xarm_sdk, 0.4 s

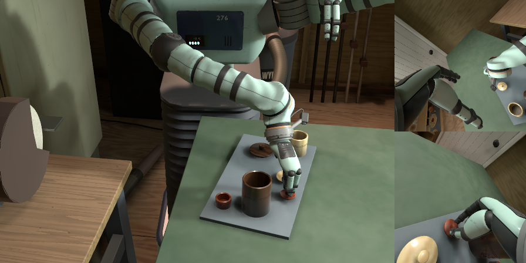R 589 199 34, 0 0 -100, 97 26 0, 5, tips 12 26 105, 13 49 106, 5 37 62. L 418 273 354, 0 0 -100, -100 0 0, 81, tips 13 10 103, 18 -89 104, 3 -90 105. Camera 1518 62 769, -84 -6 -53, -6 100 -2
right.set_servo_cartesian([588.6, 199.3, 33.8, -180.0, 0.0, 105.0])
right.set_gripper_position(48)
right.move_thumb(12.5, 25.9, 105.2)
right.move_index(13.3, 49.4, 106.3)
right.move_middle(5.4, 36.7, 62.3)
left.set_servo_cartesian([417.8, 272.6, 353.9, 179.9, -0.1, -89.9])
left.set_gripper_position(850)
left.move_thumb(12.7, 10.3, 103.3)
left.move_index(17.8, -89.0, 104.3)
left.move_middle(3.4, -89.5, 105.2)

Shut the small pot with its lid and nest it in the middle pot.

right.set_servo_cartesian([588.7, 198.1, 53.5, -179.9, 0.0, 104.9])
right.set_gripper_position(0)
right.move_thumb(13.5, 35.0, 101.8)
right.move_index(15.2, 40.4, 102.0)
right.move_middle(5.4, 36.7, 59.3)
left.set_servo_cartesian([417.9, 272.7, 353.8, 179.9, -0.1, -90.0])
